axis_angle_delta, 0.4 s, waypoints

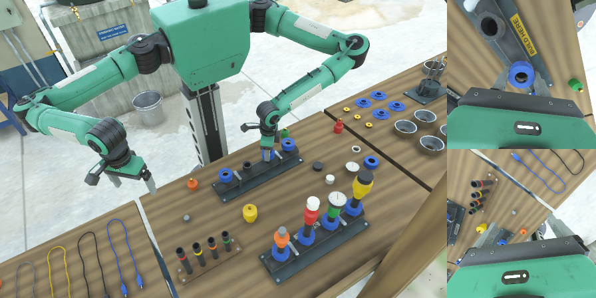R 489 -465 321, 0 0 -100, -71 -70 0, 110. L 430 47 101, 0 -1 -100, -75 67 0, 52. Base. Camera 1093 -414 983, -64 26 -72, 48 87 -11

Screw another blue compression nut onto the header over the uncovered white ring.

right position: 0.0 0.0 0.0; rotation: 0.09 0.93 0.35 0.1
left position: 0.2 0.0 -0.1; rotation: -0.01 0.00 -1.00 54.7; gripper: 4.7
base: 0.0 0.0 0.0
